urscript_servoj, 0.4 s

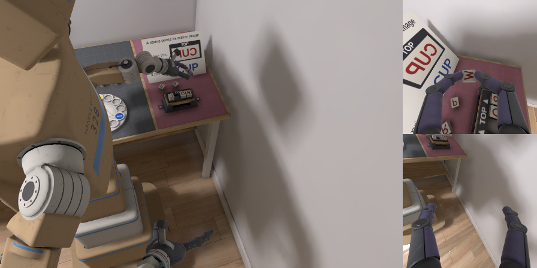R joints -53 48 48 141 -57 1 126, 254 -320 258, 55 53 -64, 82 -51 27, 126, tips 0 -74 146, 0 74 147. L joints -7 6 -3 103 18 -44 94, 465 365 127, 77 23 -59, 29 -96 1, 19, tips 0 16 145, 0 -19 146. Torso joints 643. Base. Camera 177 -552 1090, 21 51 -83, 95 -30 6
servoj([-0.9302, 0.8399, 0.8365, 2.4683, -0.9907, 0.0107, 2.1981]) # right
rq_move(0) # right
set_thumb([0.000, -0.074, 0.146]) # right
set_index([0.000, 0.074, 0.147]) # right
servoj([-0.1148, 0.0979, -0.0498, 1.8060, 0.3109, -0.7694, 1.6446]) # left
rq_move(217) # left
set_thumb([0.000, 0.016, 0.145]) # left
set_index([0.000, -0.019, 0.146]) # left
set_torso([0.643])
set_base([0.000, 0.000, 0.0000])

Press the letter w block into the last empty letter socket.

servoj([-0.9278, 0.8409, 0.8318, 2.4659, -0.9895, 0.0081, 2.1964]) # right
servoj([-0.2604, 0.1481, -0.0328, 2.0142, 0.0160, -0.9484, 1.7640]) # left
rq_move(247) # left
set_thumb([0.000, -0.012, 0.129]) # left
set_index([0.000, 0.023, 0.120]) # left
